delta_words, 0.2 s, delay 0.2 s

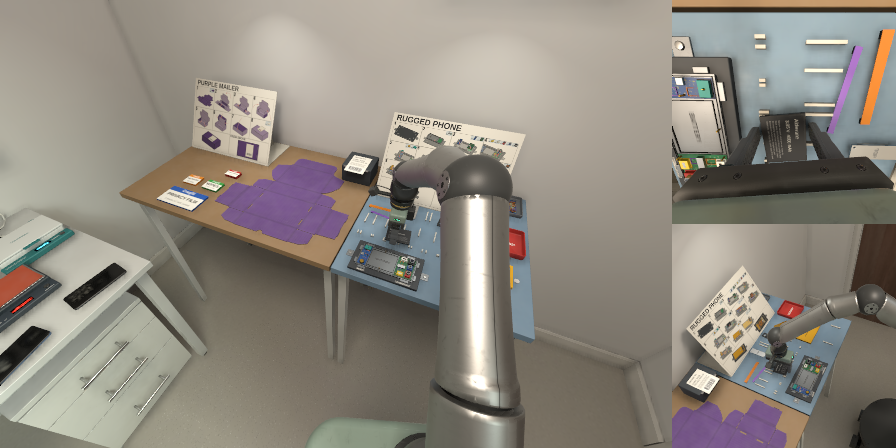R 192 671 638, 0 100 -2, 31 2 95, 69. Base. Camera 691, 0 70 71, 100 0 0

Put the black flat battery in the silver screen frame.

R up 2 tipaway 1
